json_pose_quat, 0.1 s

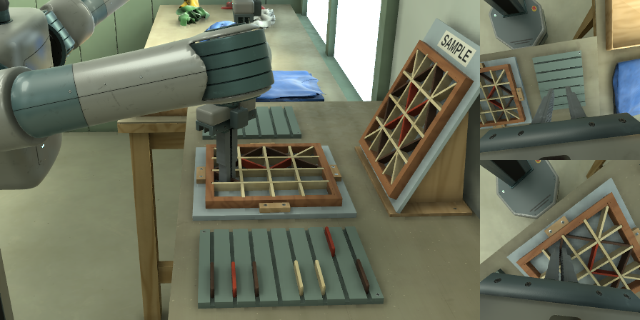R 481 11 19, 1 0 -100, 70 71 1, 5. L 529 371 156, 0 0 -100, 0 100 0, 30. Camera 455 -1127 602, 4 90 -43, 100 -4 0
{"right": {"position": [0.481, 0.011, 0.019], "rotation": [0.002, 0.379, 0.925, 0.002], "gripper": 0.005}, "left": {"position": [0.529, 0.371, 0.156], "rotation": [0.001, 0.000, 1.000, -0.001], "gripper": 0.030}}

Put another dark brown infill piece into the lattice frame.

{"right": {"position": [0.480, 0.011, 0.009], "rotation": [0.001, 0.377, 0.926, 0.000], "gripper": 0.000}, "left": {"position": [0.530, 0.372, 0.156]}}
